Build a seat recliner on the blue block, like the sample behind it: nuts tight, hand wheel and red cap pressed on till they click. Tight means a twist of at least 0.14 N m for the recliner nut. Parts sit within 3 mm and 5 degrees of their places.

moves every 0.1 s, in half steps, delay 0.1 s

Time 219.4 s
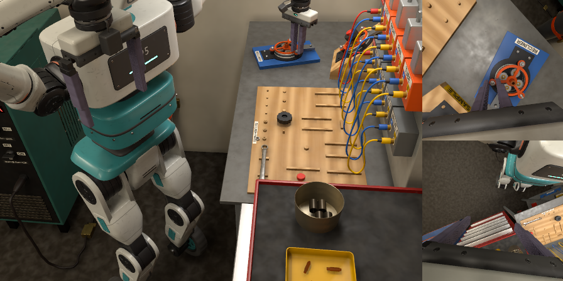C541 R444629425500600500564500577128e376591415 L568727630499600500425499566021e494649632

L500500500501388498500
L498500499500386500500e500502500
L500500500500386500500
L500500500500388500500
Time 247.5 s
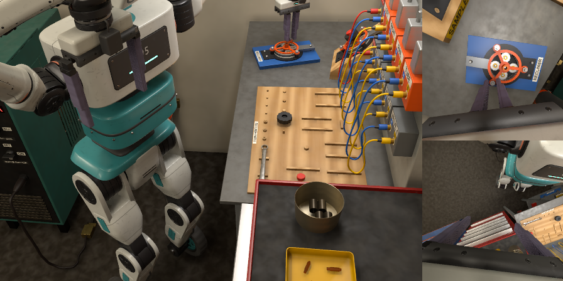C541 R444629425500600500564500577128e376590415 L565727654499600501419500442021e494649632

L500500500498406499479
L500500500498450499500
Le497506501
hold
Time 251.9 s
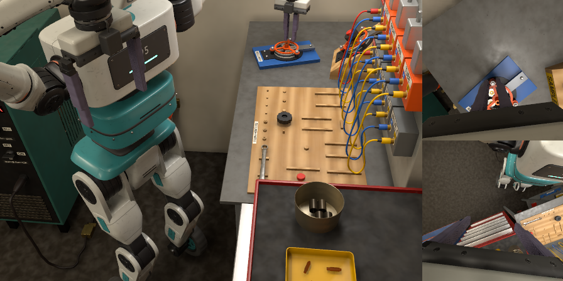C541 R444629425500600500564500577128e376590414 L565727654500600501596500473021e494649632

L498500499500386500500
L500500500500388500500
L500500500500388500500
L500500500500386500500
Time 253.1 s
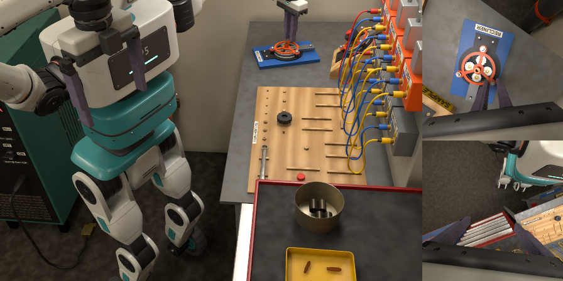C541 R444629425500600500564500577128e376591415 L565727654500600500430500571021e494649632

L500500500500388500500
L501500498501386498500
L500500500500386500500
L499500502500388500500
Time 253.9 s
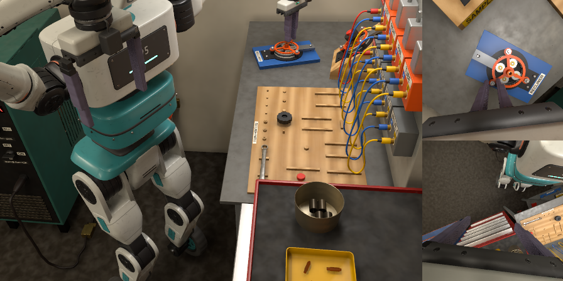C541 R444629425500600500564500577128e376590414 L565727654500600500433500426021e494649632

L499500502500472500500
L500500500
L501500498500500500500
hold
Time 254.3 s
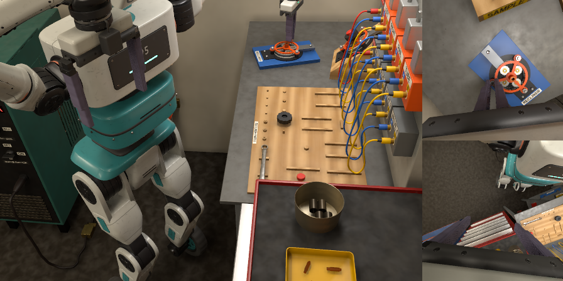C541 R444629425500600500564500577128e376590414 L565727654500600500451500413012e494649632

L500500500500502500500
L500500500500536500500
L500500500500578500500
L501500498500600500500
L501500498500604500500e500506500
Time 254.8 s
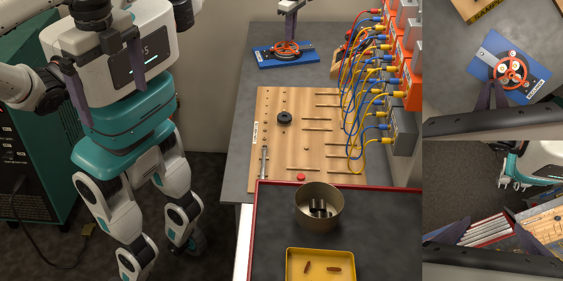C541 R444629425500600500564500577128e376590414 L565727654500600500428500431012e493649632

L501500498499604502500
L501500498499602502500
L501500498500602500500
L500500500500604500500
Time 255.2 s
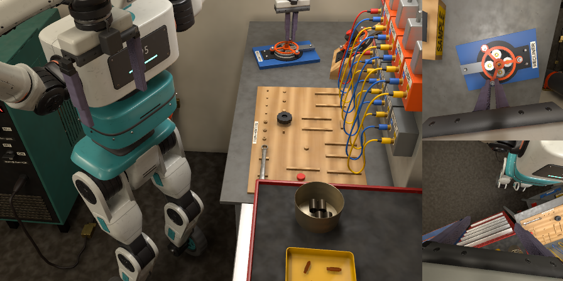C541 R444629425500600500564500577128e376590414 L565727654500600500401500513012e494649632

L500500500499604502500
L500500500499604502500e501506498
L500500500500604500500
L500500500500604500500
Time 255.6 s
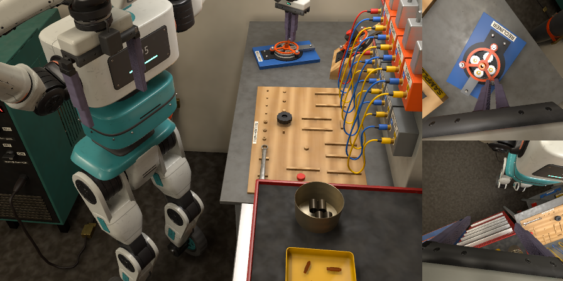C541 R444629425500600500564500577128e376591415 L565727654500600500440500580012e494650632

L500500500500604500500
L500500500500604500500
L500500500500602500500
L500500500500602500500
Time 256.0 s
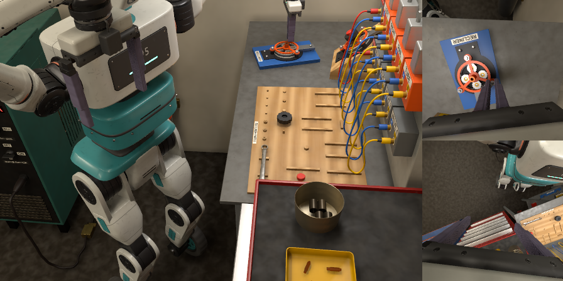C541 R444629425500600500564500577128e376591415 L565727654500600500506500600012e494649632

L501500503500604500500e498506499
L501500503500604500500
L501500503502604501500
L501500503502600501500
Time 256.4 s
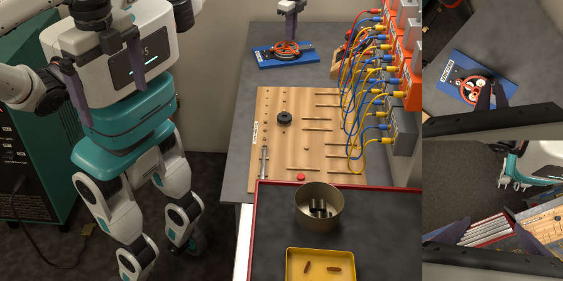C541 R444629425500600500564500577128e376591415 L565727654500600500576500565012e494650632

L501500503500568500500
L502500504500526500500
hold
hold
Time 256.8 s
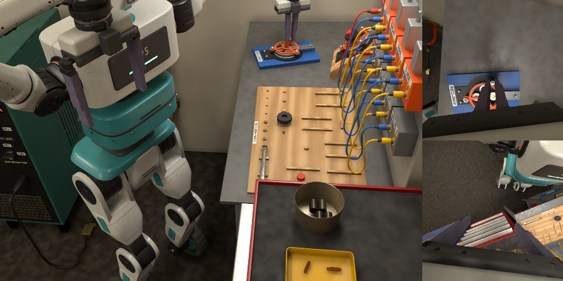C541 R444629425500600500564500577128e376591415 L565727654499600500598501520012e494650632

L502500504501520498500
L502500504501542498500
L502500504501548498500
L502500504501550498500
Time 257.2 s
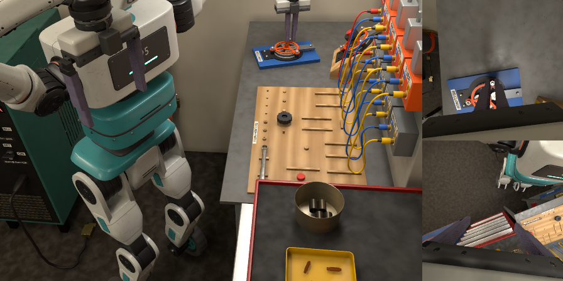C541 R444629425500600500564500577128e376591415 L565727654499600500600501504012e494649632

L502500504501550498500
L502500504501548498500
L500500500500500500500
hold
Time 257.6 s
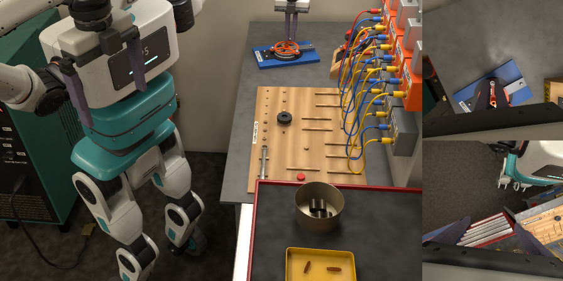C541 R444629425500600500564500577128e376591415 L565727654500600500595500468012e494649632

hold
hold
hold
L500500500500500500500
L500500500500506500500
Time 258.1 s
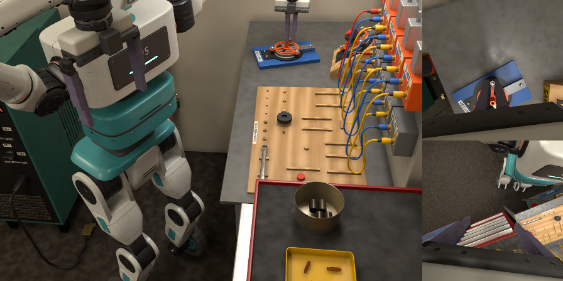C541 R444629425500600500564500577128e376591415 L565727654500600500597500476012e494649632

L500500500500512500500
hold
hold
hold
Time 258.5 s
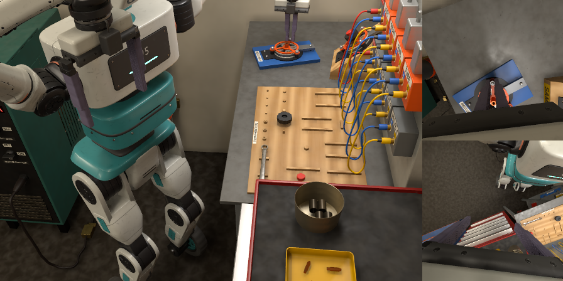C541 R444629425500600500564500577128e376591415 L565727654500600500596500471012e494649632

L500500500500516500500
L500500500500530500500
L500500500500536500500
L500500500500534500500
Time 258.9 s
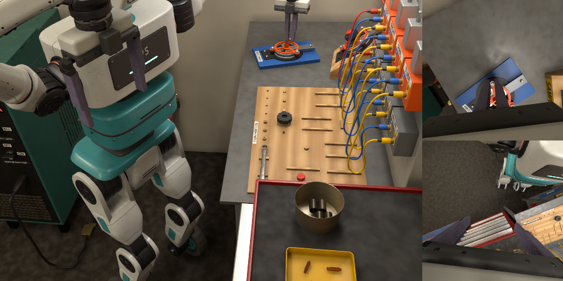C541 R444629425500600500564500577128e376591415 L565727654500600500590500455012e494649632

L500500500500520500500
L500500500500508500500
hold
hold
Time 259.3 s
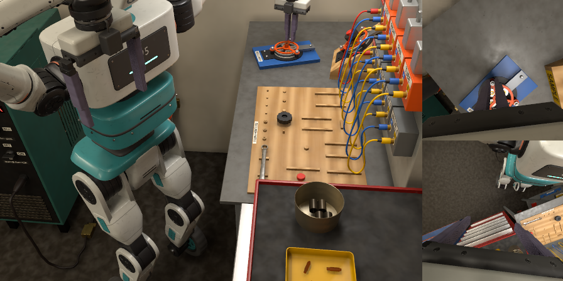C541 R444629425500600500564500577128e376591415 L565727654500600500586500448012e494649632

L500500500500502500510
L500500500500502500509
hold
hold
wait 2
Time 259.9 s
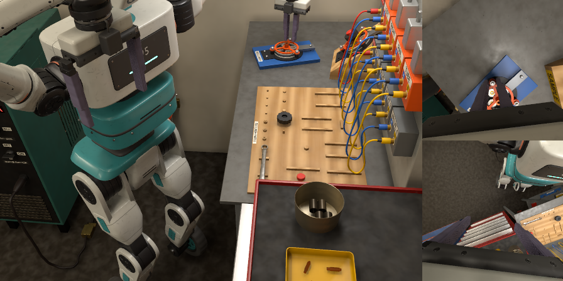C541 R444629425500600500564500577128e376591415 L565727654500600500585500448021e494649632

hold
hold
L498480492500498500500
L497462476500496500536
L489464445500494500500
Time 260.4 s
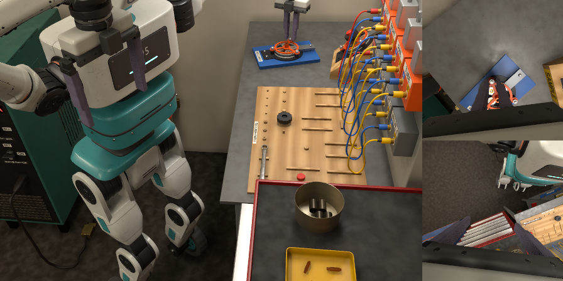C541 R444629425500600500564500577128e376591415 L565723651500600500586500449021e492648633

L482476416499492502500
L482488401499492502500e476504508
L480496396500494500500
L479498395498494499500
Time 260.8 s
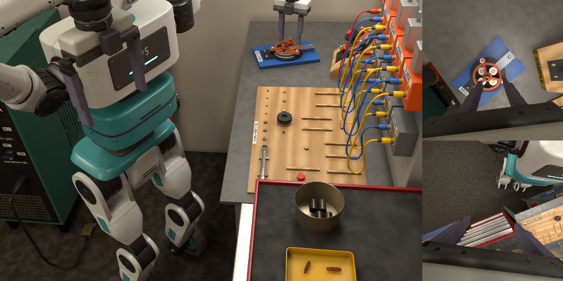C541 R444629425500600500564500577128e376591415 L561719631500600501588500453057e486648635

L479500395497492501500
L479502395498492503500
L480502393499492502500e517504492
L482500394499492502500e521504494
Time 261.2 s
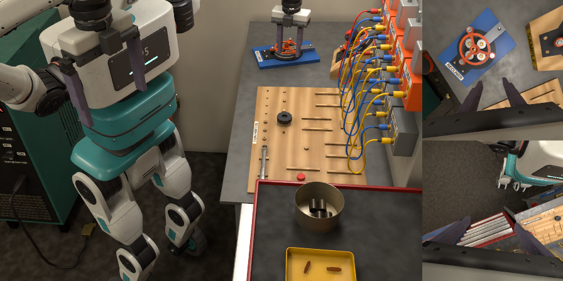C541 R444629425500600500564500577128e376591415 L557719607500600501591500459057e487648635

L482500394497494501500e531500489
L479500395497494501500e536502486
L479500395499492502500e542502484
L480500396499492502500
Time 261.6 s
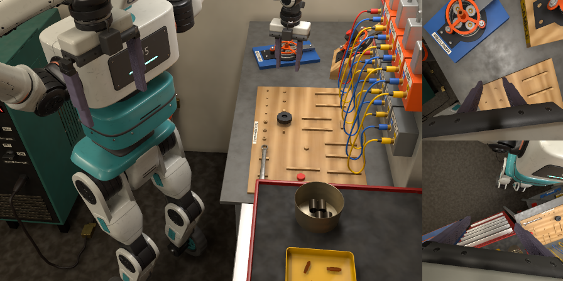C541 R444629425500600500564500577128e376591415 L553719587500600500593500463057e492648633

L480500396499492502500
L480498396497492501500
L479500395497494501500
L479504395500494500500
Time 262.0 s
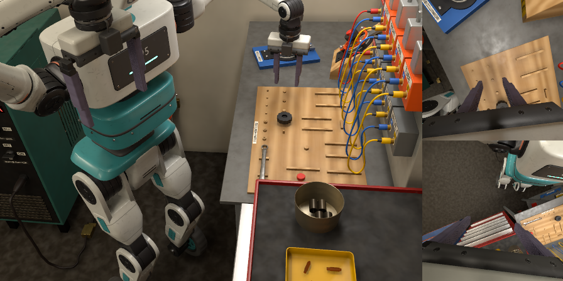C541 R444629425500600500564500577128e376591415 L549719563500600500595500469057e505647627

L480508396500494500500
L483516402497492501500
L484526415497492501500
L487534443500492500500
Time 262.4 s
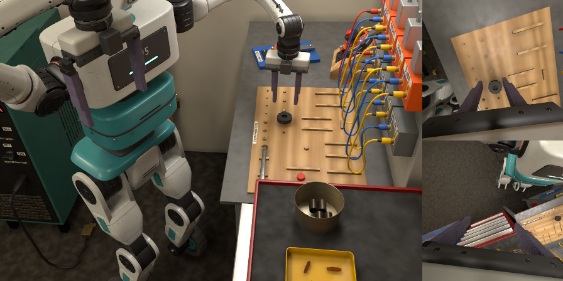C541 R444629425500600500564500577128e376591415 L545722541500600500597500474057e521647614

L493534471500494500500
L499520490
L499506497
hold
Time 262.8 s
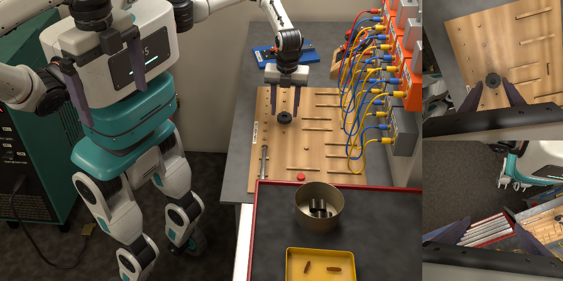C541 R444629425500600500564500577128e376591415 L544728535499600500597501477057e527649607

hold
hold
L502510501
L503522499500498500500
L503526499e505498496
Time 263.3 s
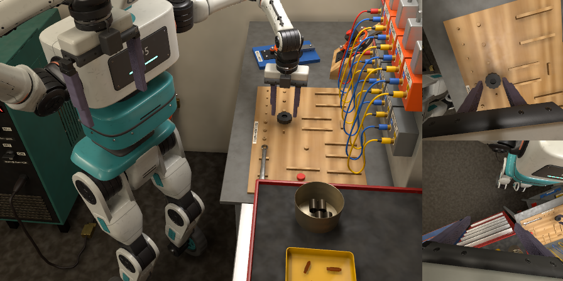C541 R444629425500600500564500577128e376591415 L544728535500600500597500477057e527649607

L500522500
L501512498
hold
hold
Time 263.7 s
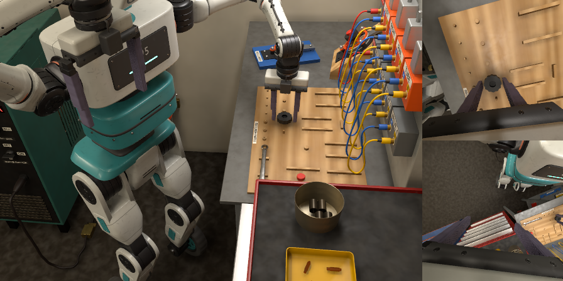C541 R444629425500600500564500577128e376591415 L545733535499600500598501478057e528649606

L500500500500500500479
hold
hold
hold
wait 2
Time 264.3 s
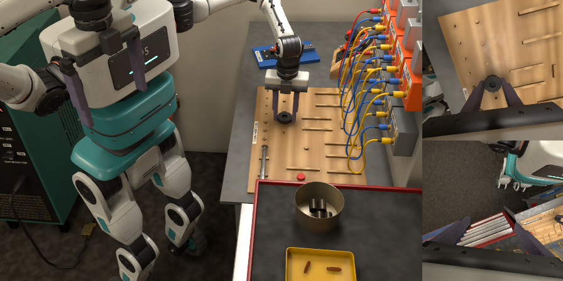C541 R444629425500600500564500577128e376591415 L545733535499600500598501478048e528649606

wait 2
L499470502
L500442507
L505432532
L509438562
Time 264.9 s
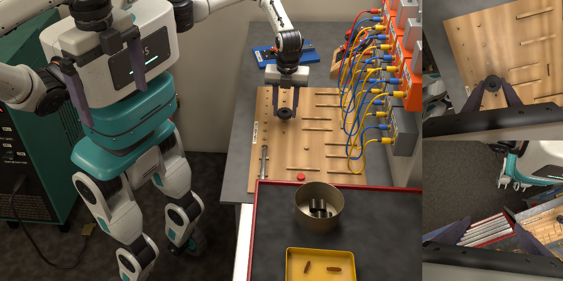C541 R444629425500600500564500577128e376591415 L545727535500600500598500478048e527648608

L513456585
L517478600500500500500
L517492605
L517498605e429504549
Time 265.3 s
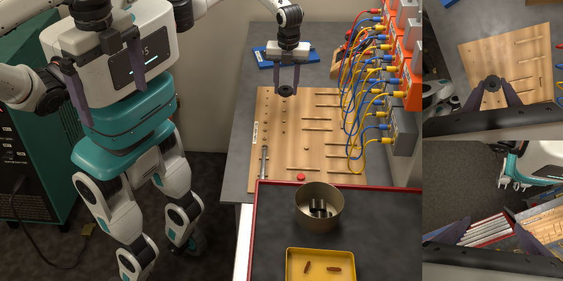C541 R444629425500600500564500577128e376591415 L547717553500600499598500478048e514647621

L518500606e432508541
L518500606e436508532
L517500605e440504529
L517500605e451502520
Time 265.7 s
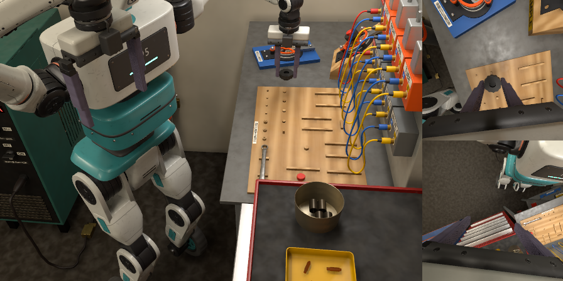C541 R444629425500600500563500577128e376591415 L551716577499600499598500478048e498648630

L517502605e455500518
L517500605e463504512
L518500606
L518500606
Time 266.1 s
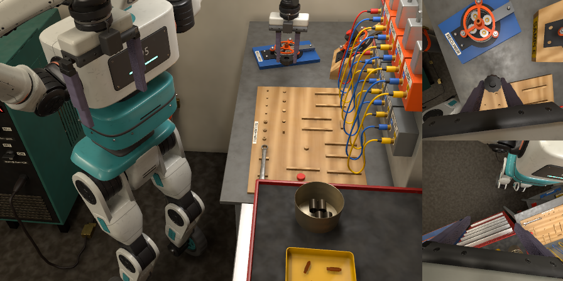C541 R444629425500600500564500577128e376591415 L554717600499600499598501478048e487649634

L517500605
L518500603
L519504601e503504499
L516508595503498499500
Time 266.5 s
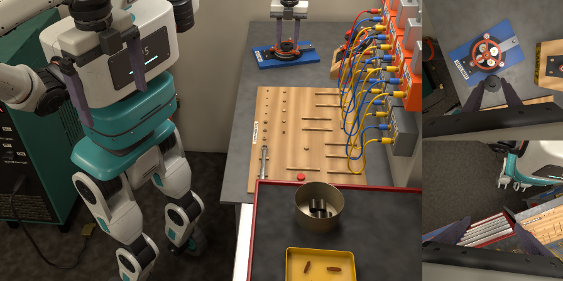C541 R444629425500600500564500577128e376591415 L557717624499600499598500478048e483648635

L512512573
L508514546
L504510519
hold
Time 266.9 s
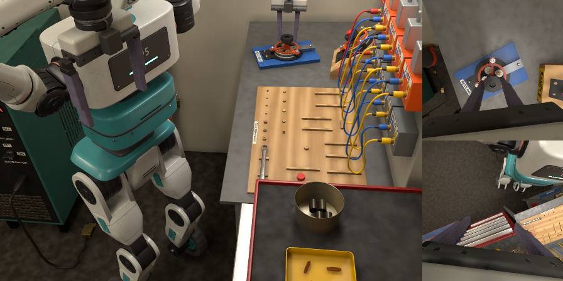C541 R444629425500600500564500577128e376591415 L560720641499600500598501479048e485649635

hold
L500498500
hold
hold
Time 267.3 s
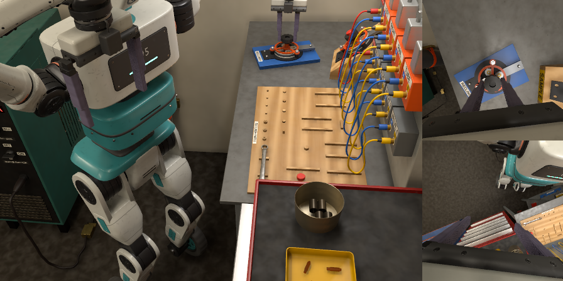C541 R444629425500600500564500577128e376591415 L560720641500600500598500479048e485649635

hold
L500502500
L498504499
L498506499
L500506500
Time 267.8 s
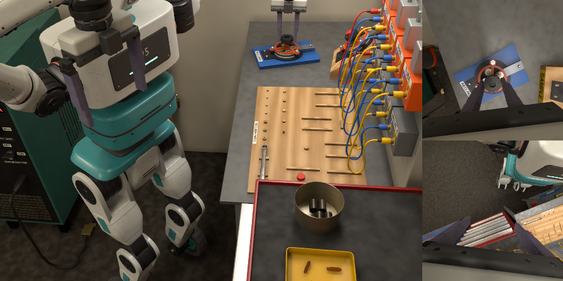C541 R444629425500600500564500577128e376591415 L560720641499600500598501479048e485649635

L500504500
hold
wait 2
L500502500
L500506500
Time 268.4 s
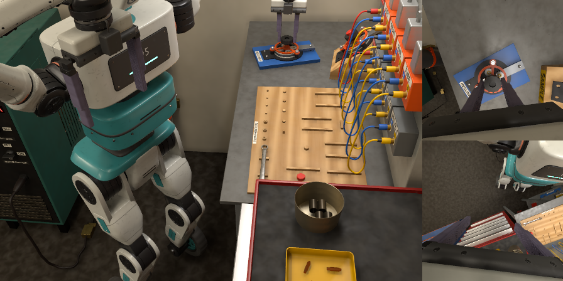C541 R444629425500600500564500577128e376591415 L559721641500600500598500479048e485649635

L500508500
L501506498
hold
L500500500
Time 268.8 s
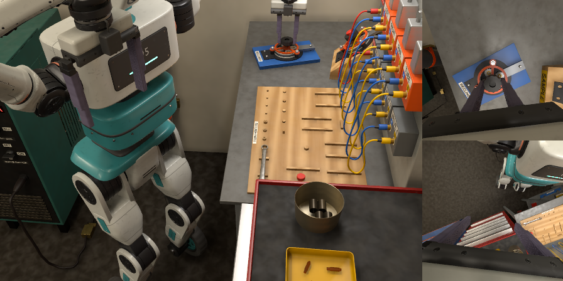C541 R444629425500600500564500577128e376591415 L560722641500600500598500479048e485649635

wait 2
L500502500
L500506500
L500510500
L500512500
L500516500
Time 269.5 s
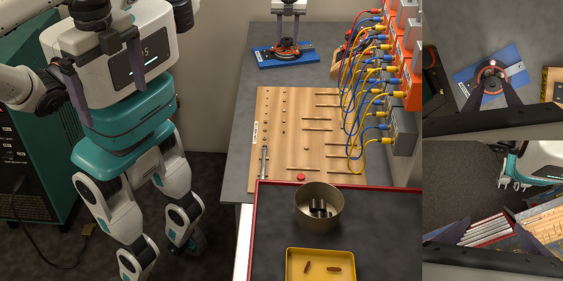C541 R444629424500600500564500577128e376591415 L560723641500600500598500479048e485649635

L500522500
L500526500
L500528500
L500532500
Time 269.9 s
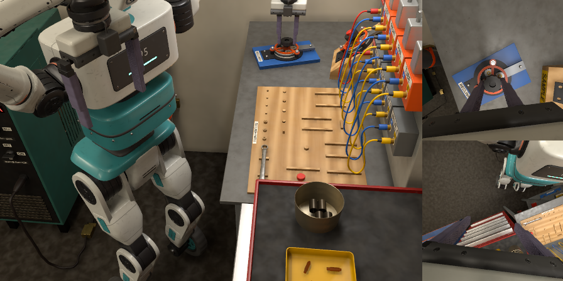C541 R444629424500600500564500577128e376591415 L559723641500600500598500479048e486649635

L503506502
L502506501
hold
hold
